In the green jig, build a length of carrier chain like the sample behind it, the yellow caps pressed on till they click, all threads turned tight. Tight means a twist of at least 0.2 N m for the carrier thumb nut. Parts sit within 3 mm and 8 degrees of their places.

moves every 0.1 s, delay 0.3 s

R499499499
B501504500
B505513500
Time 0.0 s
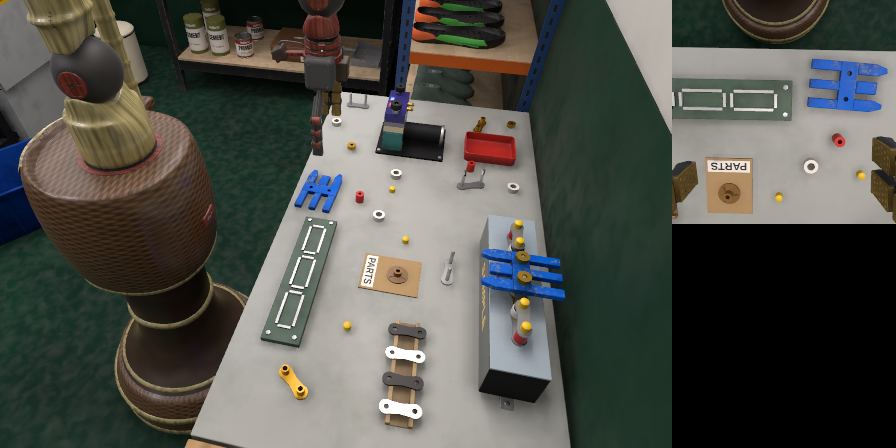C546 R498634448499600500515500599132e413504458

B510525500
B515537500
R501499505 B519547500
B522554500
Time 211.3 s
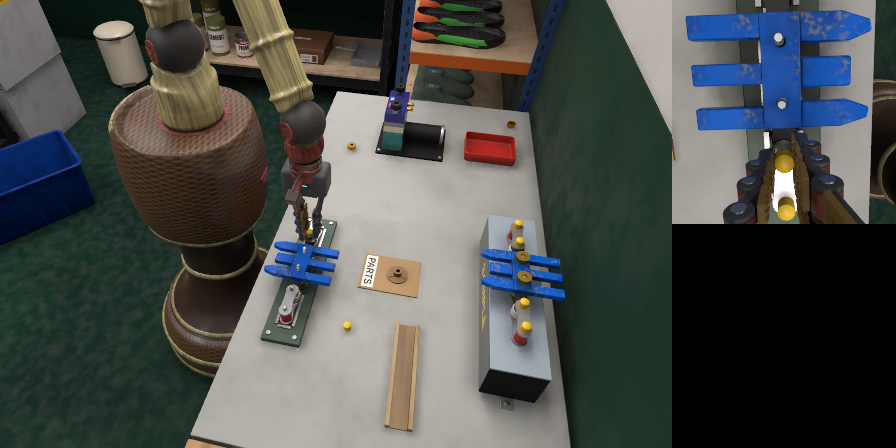C546 R489683428500600500402500521014e447528472

R499498501500500500512
hold
hold
hold
hold
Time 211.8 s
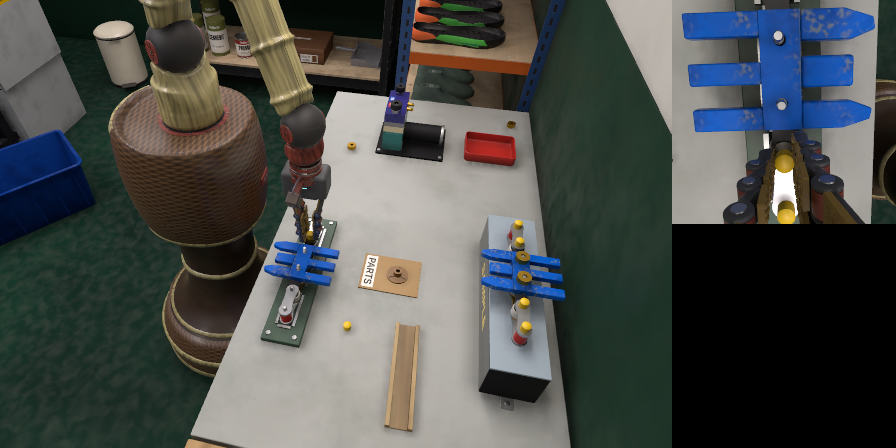C546 R489685429500600500402500521014e448529471

hold
hold
hold
R499497501
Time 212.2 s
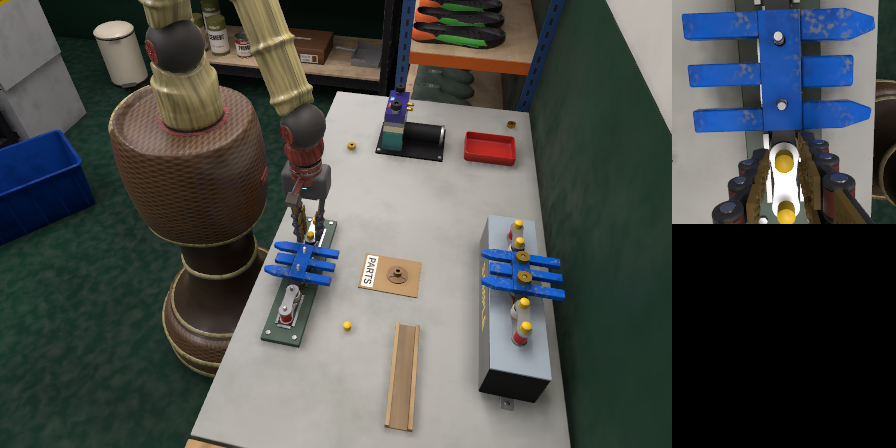C546 R489685428500600501402500521026e448529471

R499492501
R499487501
R497487502
R495490503
R496495502
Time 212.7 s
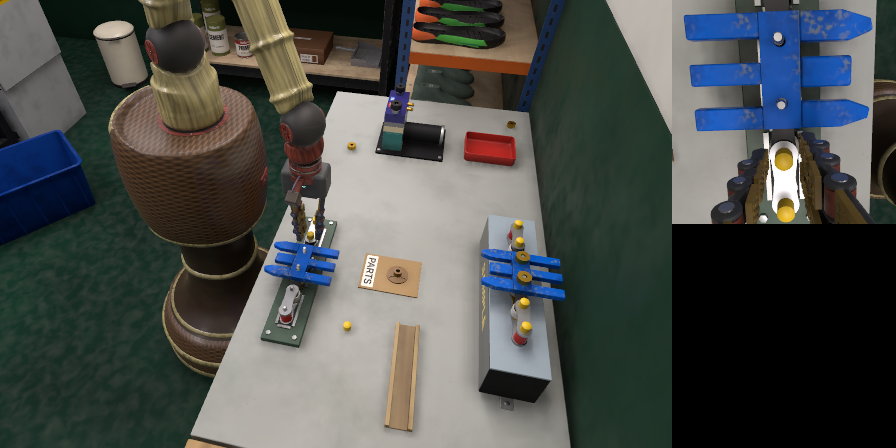C546 R489683428500600500402500521026e447528472

hold
hold
R499498501499500500474
hold
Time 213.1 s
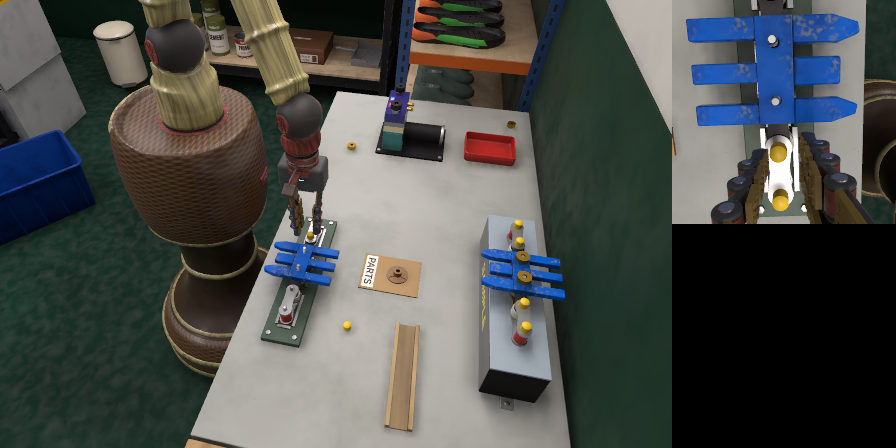C546 R488680429500600500402500521026e445526474

hold
hold
hold
hold
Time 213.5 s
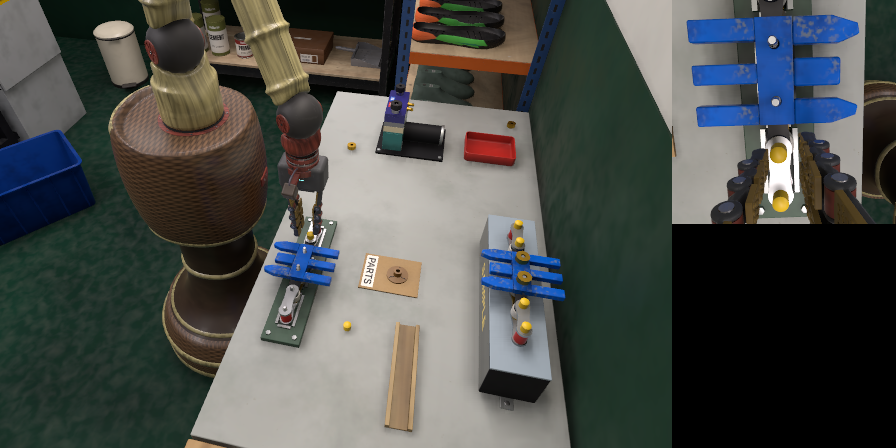C546 R488680429500600500402500521026e445526474

hold
hold
hold
hold
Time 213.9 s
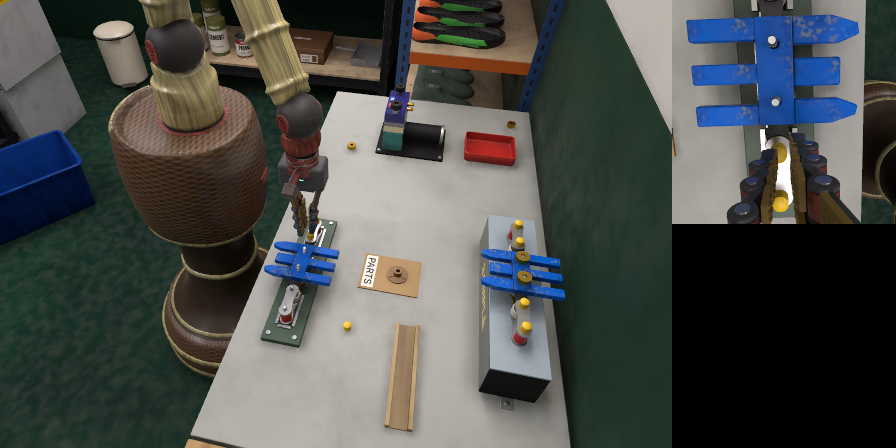C546 R488680429500600500402500521006e445526474

R499499501
R500503501
R500508501
R499510501
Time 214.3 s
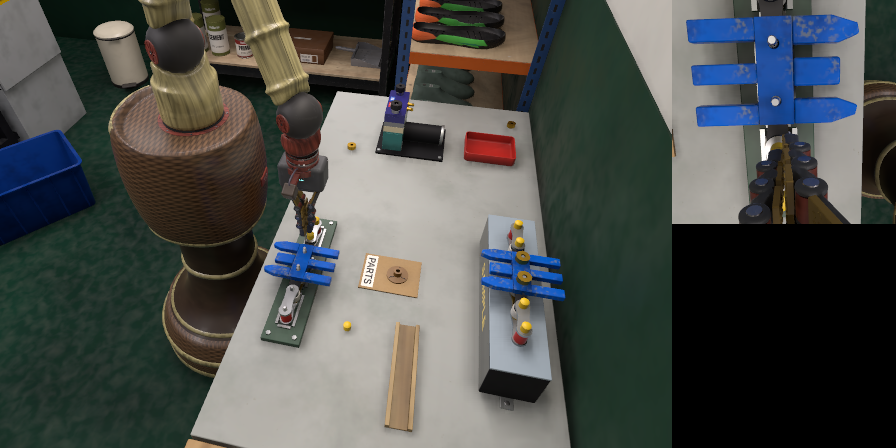C546 R488680429500600500402500521000e445526474

R499509501
R499510501
R499513501
hold
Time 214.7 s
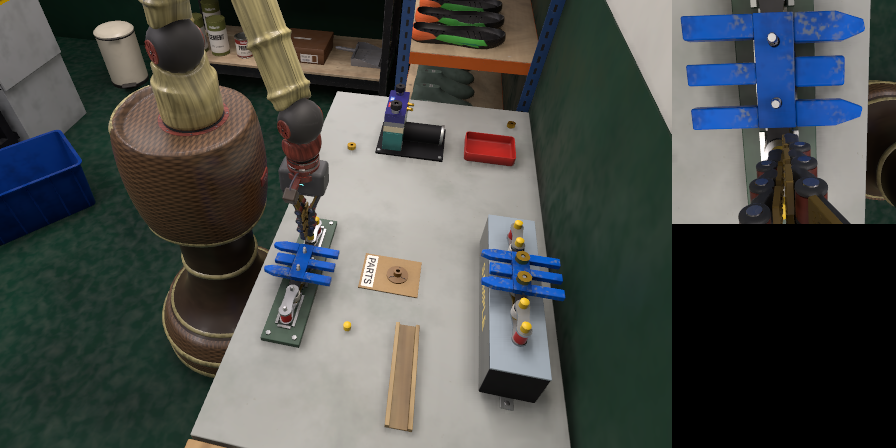C546 R488683429500600500402500521000e446528473

R499513502
hold
hold
R498505501
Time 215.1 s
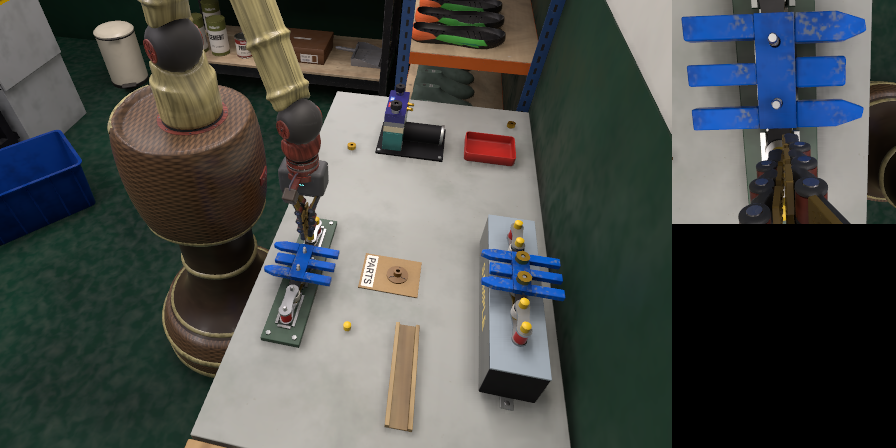C546 R488683429501600499402501521000e447528472

R498496501501500500530
R500483498
R502471492
R506476480
R512489467
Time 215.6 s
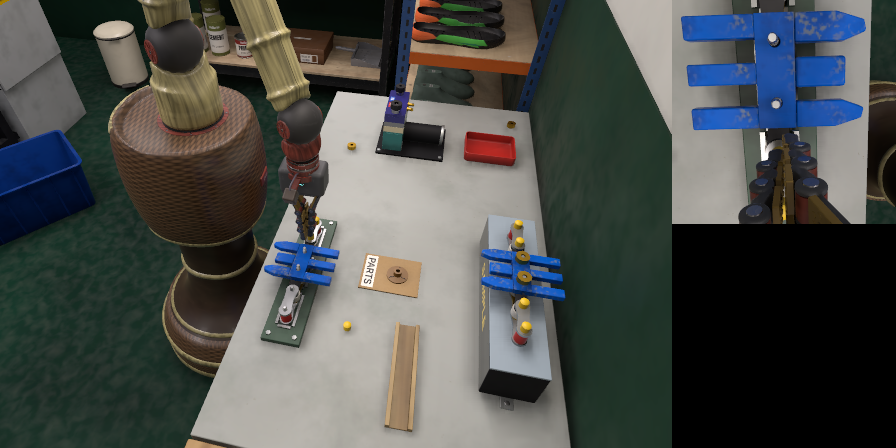C546 R488683429500600500402500521000e446528472

R516500457
R519503452
R519505451
R519505452
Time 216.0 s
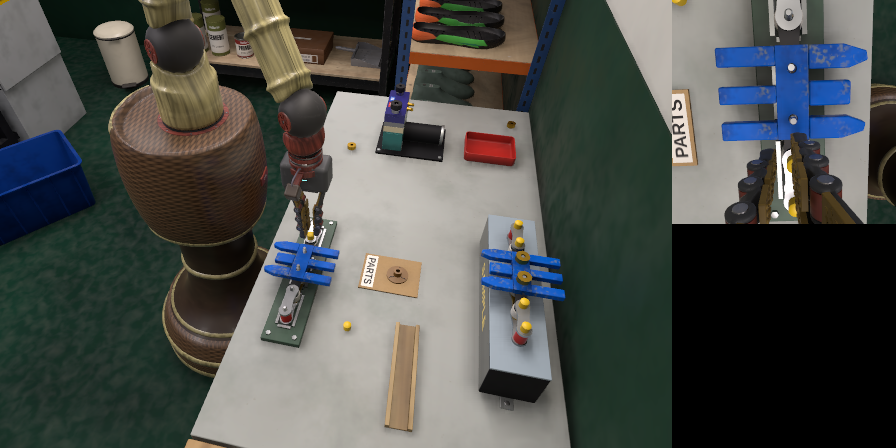C546 R491675421501600500402501521017e445526471

R518507453
R517509454
R515515460
R513518466
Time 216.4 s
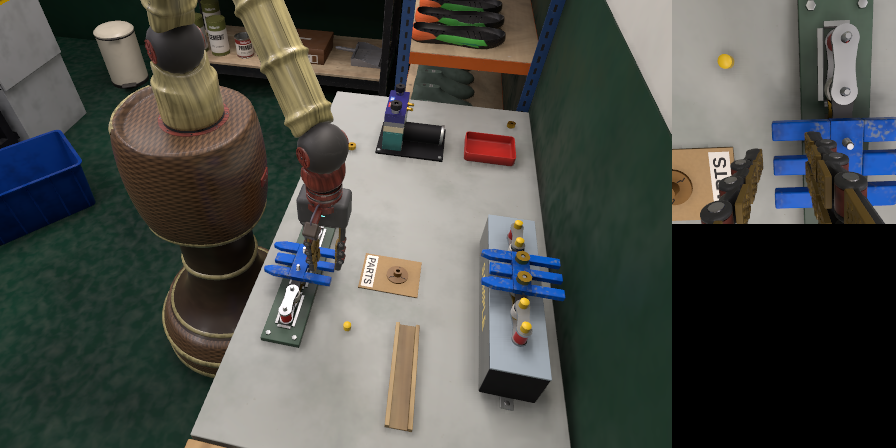C546 R500678399500600501402500521036e452535458

R509516478
R505509488
R501503497
hold
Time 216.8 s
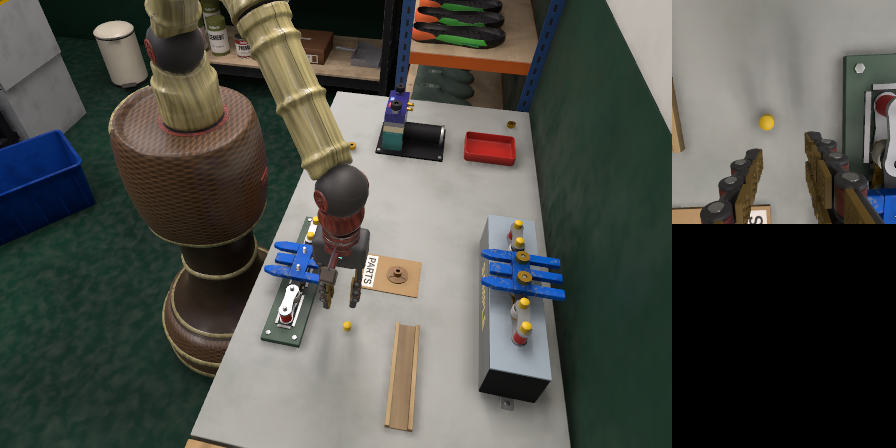C546 R507684381500600501402500521036e459547445

R499499501
hold
R500500501
R501504500
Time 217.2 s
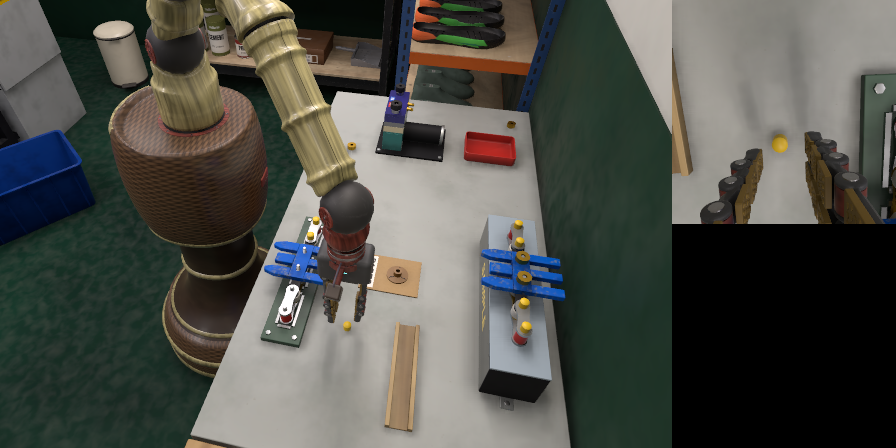C546 R508687378500600500402500521036e460550443

R502509500
R501515499
R501517500
R499515501
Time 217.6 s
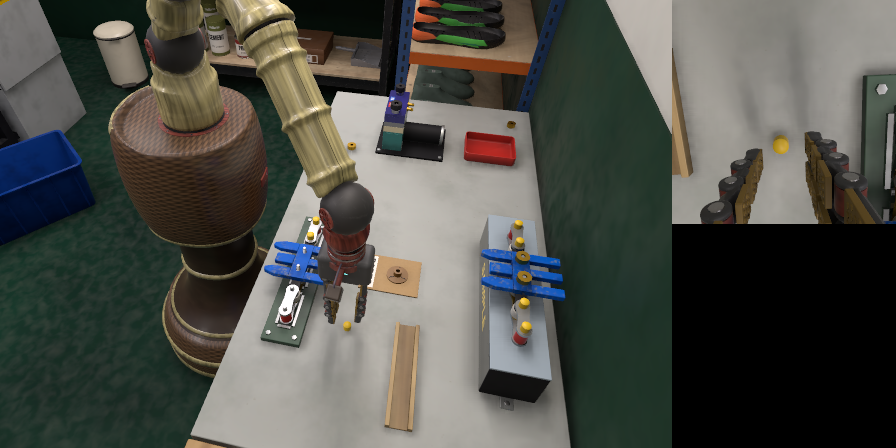C546 R509688378500600500402500521036e460551443

R499508501
R499503501
hold
hold
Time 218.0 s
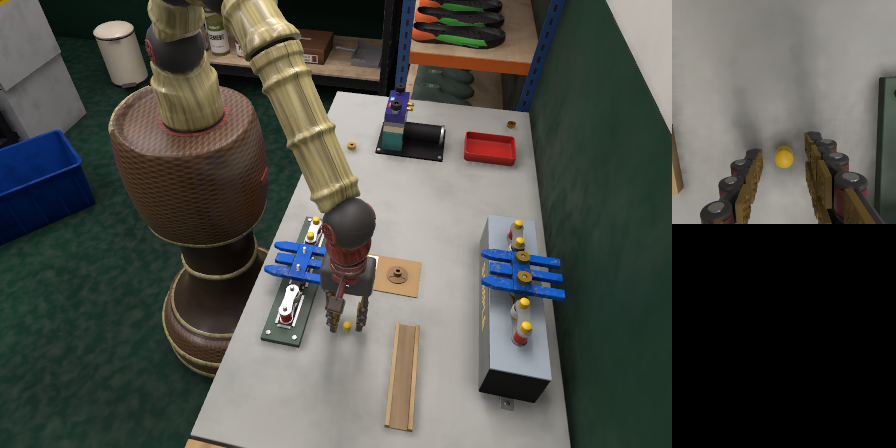C546 R509696377500600500402500521036e462556440

R499498501500500500464
hold
hold
hold
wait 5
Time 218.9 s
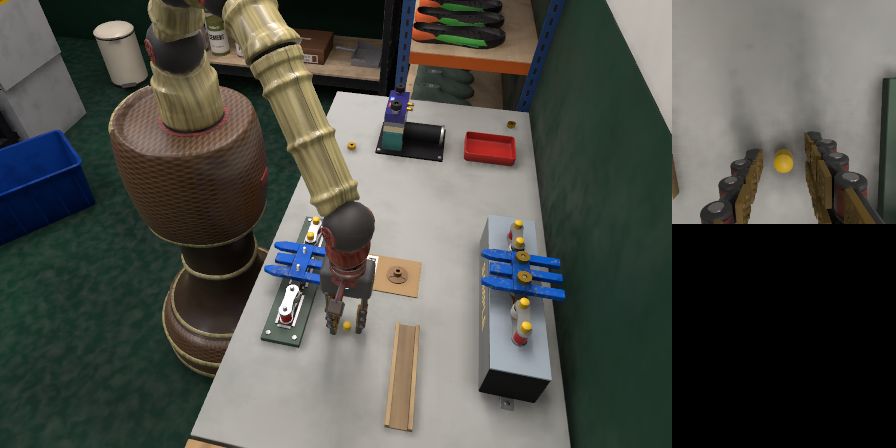C546 R509697377500600500402500521036e463556440

hold
hold
hold
hold
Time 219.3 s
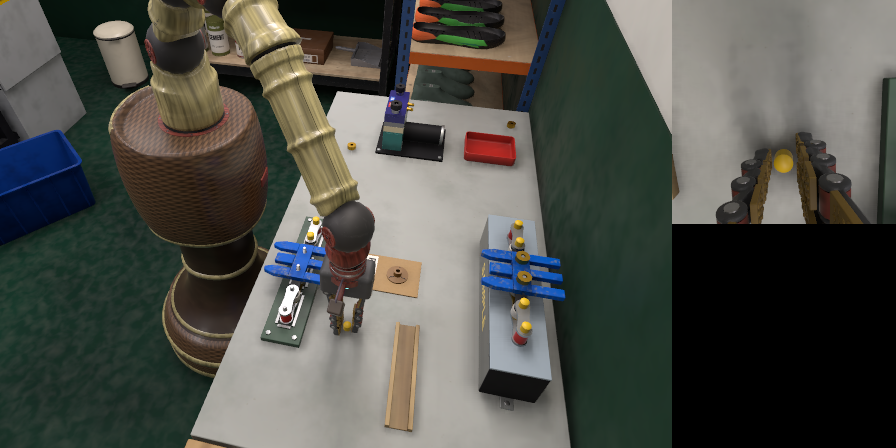C546 R509697377500600500402500521017e463556440

hold
hold
hold
R499488501
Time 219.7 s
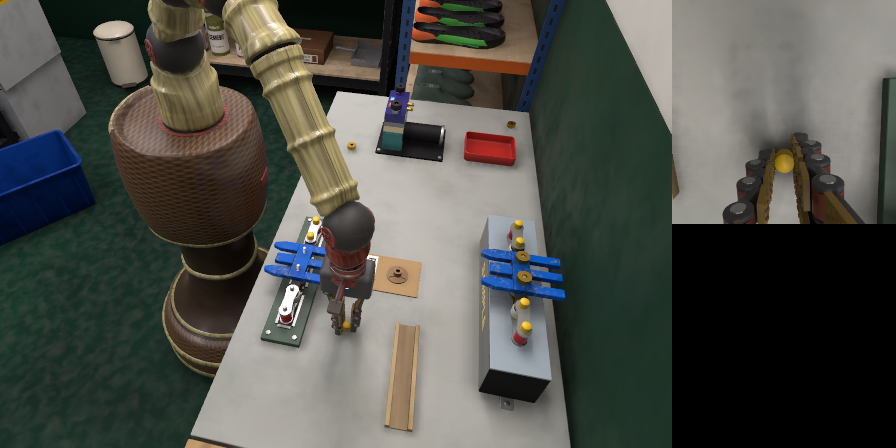C546 R509697377500600500402500521014e463556440

R497478501
R488468503
R475466507
R461469510
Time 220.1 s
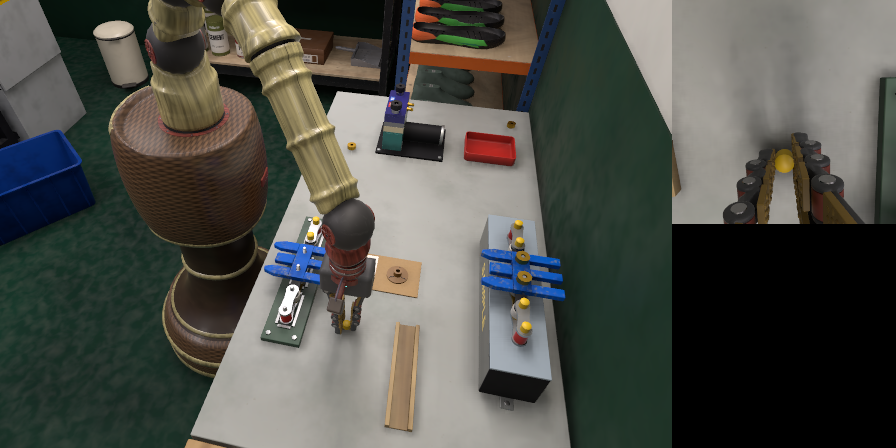C546 R509694377500600500402500521014e462556440

R452475511
R451481511
R455486510
R467491507
